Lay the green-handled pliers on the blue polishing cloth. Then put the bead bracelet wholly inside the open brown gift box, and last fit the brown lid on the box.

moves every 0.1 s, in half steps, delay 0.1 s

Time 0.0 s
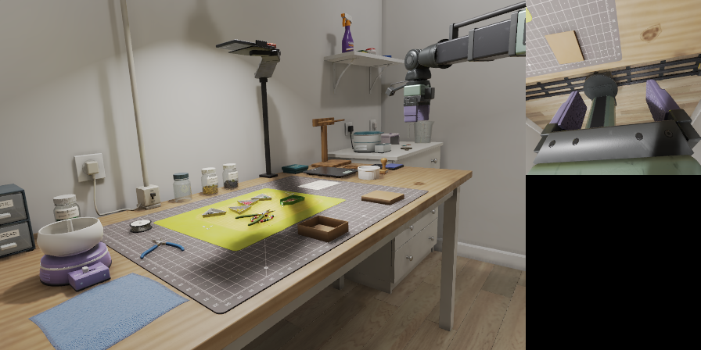C510 R629511524500600500570500571094e637462501

hold
E490494
E466480
E433460
E402442
E382430
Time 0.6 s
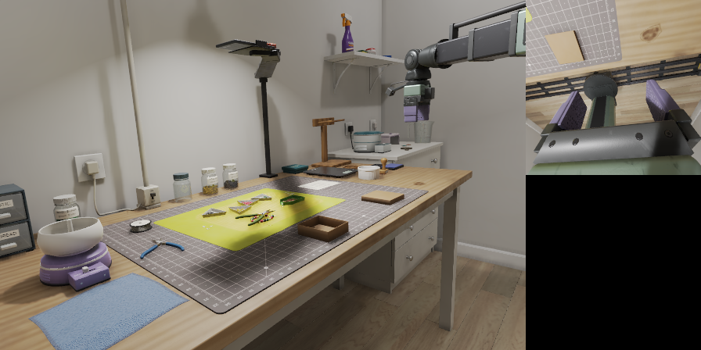C510 R629511524500600500570500571094e637462501

E379429
E393437
E423455
hold
hold
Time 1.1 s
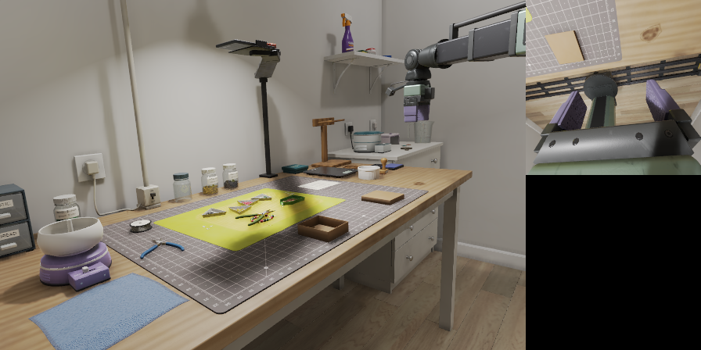C510 R629511524500600500570500571094e637462501

hold
hold
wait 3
R500502500
R500510500e500510500
R500522500e500522500
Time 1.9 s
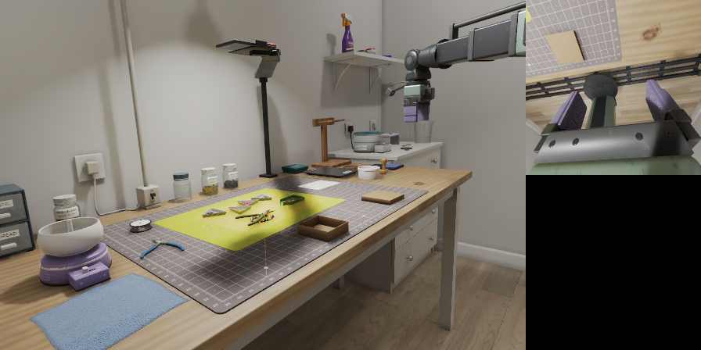C510 R629511524500600500570500571094e637462501

R500534500e500534500
R500544500e500540500
R500552500e500544500
R500558500e500544500
R500556500e500542500
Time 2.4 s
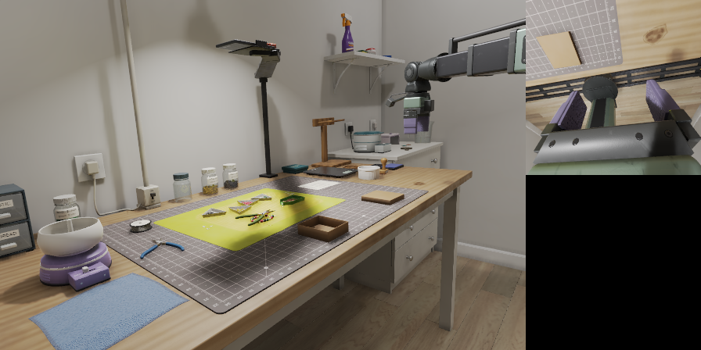C510 R629523524500600500570500571094e637474500

R500556500e500542500
R500556500e500542500
R500558500e500542500
R500556500e500542500
R500556500e500542500
